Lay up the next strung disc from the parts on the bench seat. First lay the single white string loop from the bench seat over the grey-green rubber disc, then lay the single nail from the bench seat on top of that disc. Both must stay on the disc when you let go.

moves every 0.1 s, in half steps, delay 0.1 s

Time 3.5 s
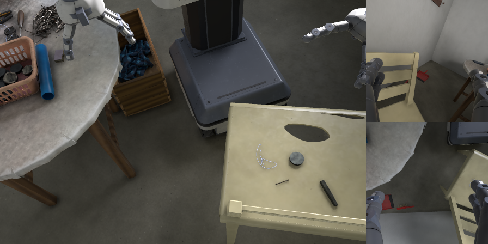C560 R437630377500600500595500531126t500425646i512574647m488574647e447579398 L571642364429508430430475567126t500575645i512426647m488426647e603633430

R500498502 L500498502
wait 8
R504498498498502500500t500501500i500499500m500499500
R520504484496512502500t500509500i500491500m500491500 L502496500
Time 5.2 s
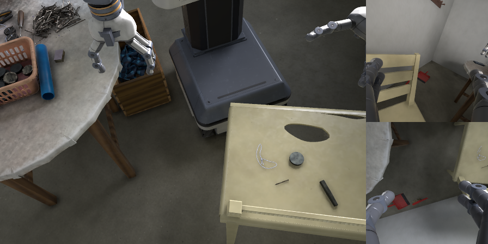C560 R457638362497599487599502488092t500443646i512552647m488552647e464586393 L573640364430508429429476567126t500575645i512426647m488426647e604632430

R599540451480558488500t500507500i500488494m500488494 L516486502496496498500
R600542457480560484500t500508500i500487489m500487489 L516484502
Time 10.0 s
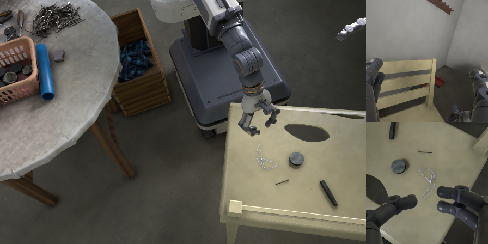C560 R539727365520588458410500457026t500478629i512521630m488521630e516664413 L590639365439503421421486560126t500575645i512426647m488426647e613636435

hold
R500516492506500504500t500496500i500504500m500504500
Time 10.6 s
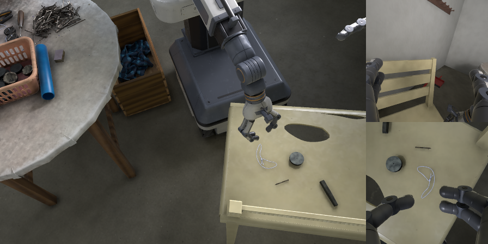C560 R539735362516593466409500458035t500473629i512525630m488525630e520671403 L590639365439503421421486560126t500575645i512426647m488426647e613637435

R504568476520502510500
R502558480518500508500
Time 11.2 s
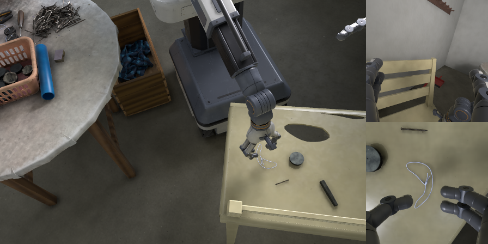C560 R539751356508598481409500459037t500472629i512526630m488526630e525681390 L590639365439504421421486560126t500575645i512426647m488426647e613637435

hold
hold
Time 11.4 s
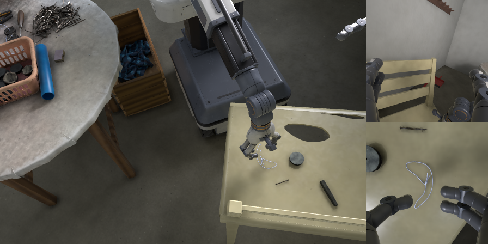C560 R539751356508598481409500460037t500472629i512526630m488526630e525681389 L590639365439503421421486560126t500575645i512426647m488426647e613637435

hold
hold
R500496500
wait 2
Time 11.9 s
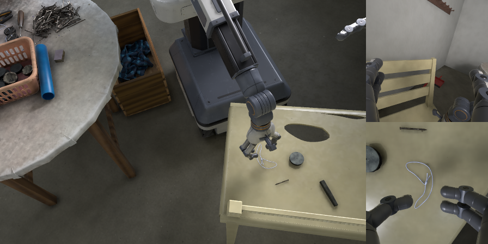C560 R539751356508598481409500460037t500472629i512526630m488526630e525681389 L590639365439503421421486560126t500575645i512426647m488426647e613637435

hold
R500506498504500502500
R502516496510500504500
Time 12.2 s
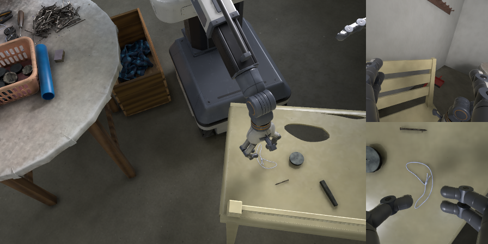C560 R539751356508598481409500460037t500472629i512526630m488526630e526681389 L590639365439503421421486560126t500575645i512426647m488426647e613637435

R504524494516500506500
R504528492518500508500
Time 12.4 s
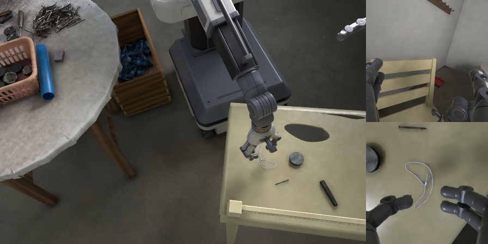C560 R540753356506599486409500460037t500472629i512526630m488526630e527683385 L590639365439503421421486560126t500575645i512426647m488426647e613637435

R504530492518500508500
R504530494516498508500
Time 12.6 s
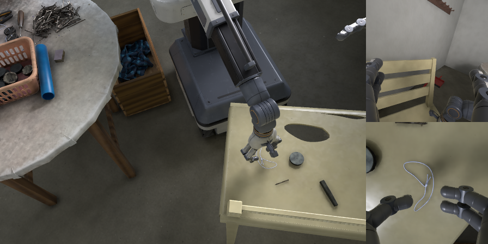C560 R540757355504600492409500460037t500472629i512526630m488526630e529686380 L590639365439503421421486560126t500575645i512426647m488426647e613637435

R504530494510498506500
R502532496504500502500
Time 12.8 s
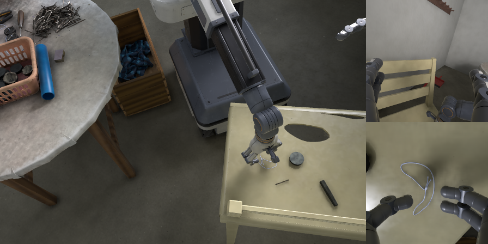C560 R540759355502600497409500459037t500472629i512526630m488526630e530688378 L590639365439503421421486560126t500575645i512426647m488426647e613637435

R502528498
R500520500
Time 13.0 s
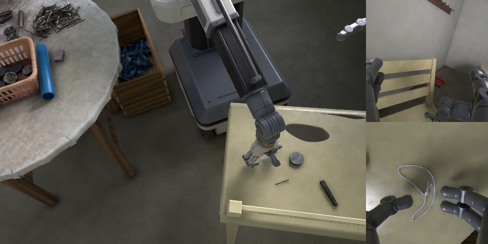C560 R541763354501600499409500459037t500472629i512526630m488526630e531691376 L590639365439503421421486560126t500575645i512426647m488426647e613637435

R500510500
hold
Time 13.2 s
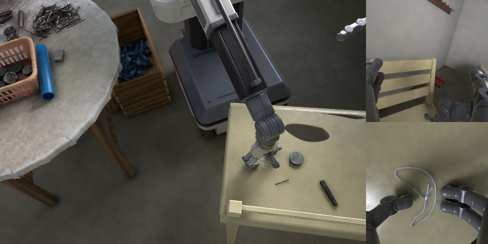C560 R541765354501600499409500459036t500472629i512526630m488526630e531693376 L590639365439503421421486560126t500575645i512426647m488426647e613637435

Ri500501501m500501501
hold
Rt500500501m500501502
Rt500506501i500496501m500496501
Rt500505501
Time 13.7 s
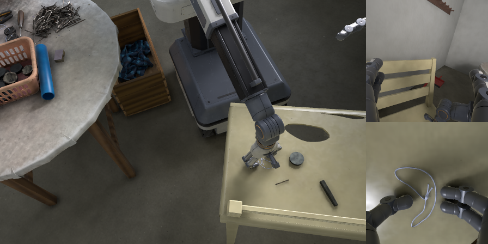C560 R541765354501600498409500459036t500472629i512526630m488526630e531693376 L590639365439503421421486560126t500575645i512426647m488426647e613637435

Ri500496501m500496501
Rt500502501i500496501m500496501
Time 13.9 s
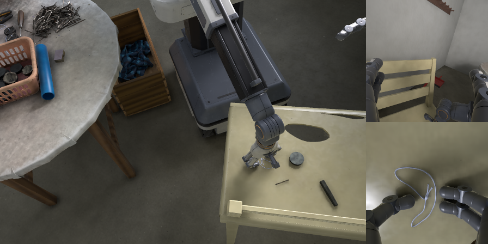C560 R541765354501600498409500459029t500477629i512523630m488523630e531693376 L590639365439503421421486560126t500575645i512426647m488426647e613637435

Ri500496501m500496501
Rt500502501i500496501m500496501
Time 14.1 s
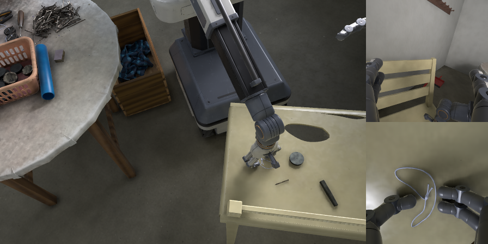C560 R541765354501600498409500459026t500477629i512521630m488521630e531693376 L590639365439503421421486560126t500575645i512426647m488426647e613637435

Rt500503501i500495501m500496501
Rt500504500i500495500m500496500
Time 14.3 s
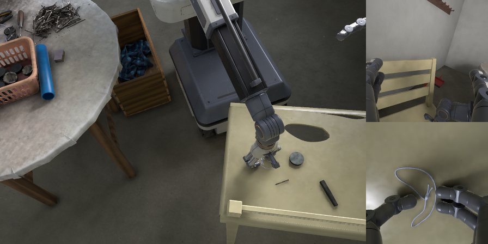C560 R541765354501600498409500459023t500478629i512518630m488518630e531693376 L590639365439503421421486560126t500575645i512426647m488426647e613637435

Ri500495500m500496500
Rt500503500i500495500m500496500
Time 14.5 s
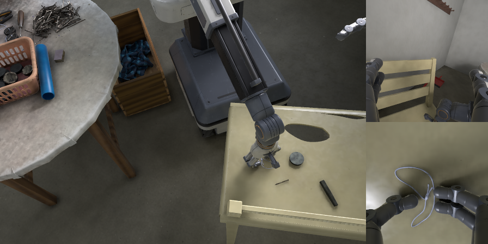C560 R541765354501600498409500459018t500481629i512515630m488516630e531693376 L590639365439503421421486560126t500575645i512426647m488426647e613637435

Rt500503501i500496501m500496501
Rt500503501i500496501m500496501
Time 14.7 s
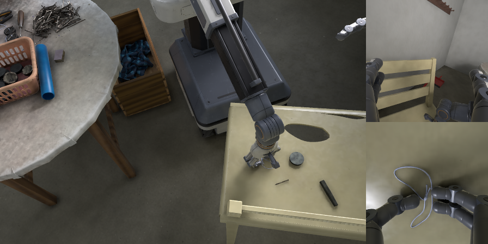C560 R541765354501600498409500459014t500482629i512512630m488514629e531693376 L590639365439503421421486560126t500575645i512426647m488426647e613637435

Rt500504501i500496501m500496501
Rt500504501i500496501m500496501
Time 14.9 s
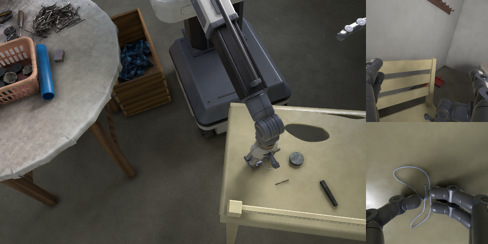C560 R541765354501600498409500459010t500484629i512510630m488511630e531693376 L590639365439503421421486560126t500575645i512426647m488426647e613637435

Rt500504501i500496501m500496501
Rt500504501i500496501m500496501
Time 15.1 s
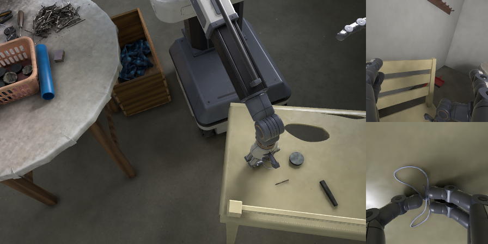C560 R541765354501600498409500459004t500487629i512507630m488509630e531693376 L590639365439503421421486560126t500575645i512426647m488426647e613637435

Rt500504501i500495501m500496501
Rt500504501i500495501m500496501
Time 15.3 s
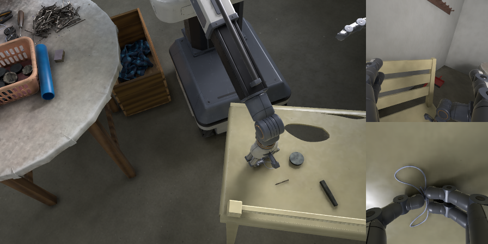C560 R541765354501600498409500459000t500489629i512505630m488506630e531693376 L590639365439503421421486560126t500575645i512426647m488426647e613637435

Rt500504500i500496500m500496500
Rt500504500m500496500
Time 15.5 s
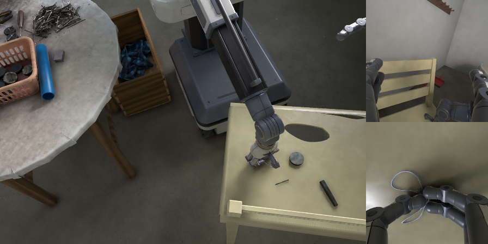C560 R541765354501600498409500459000t500492629i512502630m488504630e531693376 L590639365439503421421486560126t500575645i512426647m488426647e613637435

Rt500504500
hold
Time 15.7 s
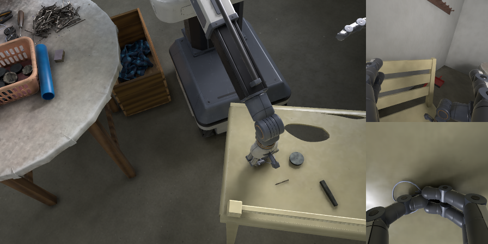C560 R541765354501600498409500459000t500493629i512502630m488502630e531693376 L590639365439503421421486560126t500575645i512426647m488426647e613637435

Rt500504500
hold
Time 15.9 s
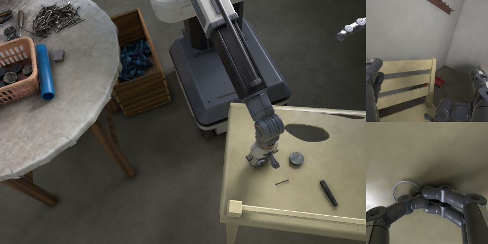C560 R541765354501600498409500459000t500494629i512502630m488502630e531693376 L590639365439503421421486560126t500575645i512426647m488426647e613637435

Rt500499500i500499500m500500501
Rt500501499i500498499m500499499
Rt500502498i500497498m500498499
Ri500497499
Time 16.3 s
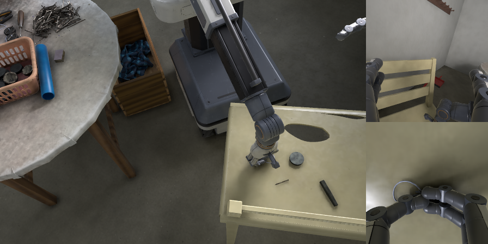C560 R541765354501600498409500459000t500494628i512501630m488501629e531693376 L590639365439503421421486560126t500575645i512426647m488426647e613637435

R500500502
R500492502
R500484500
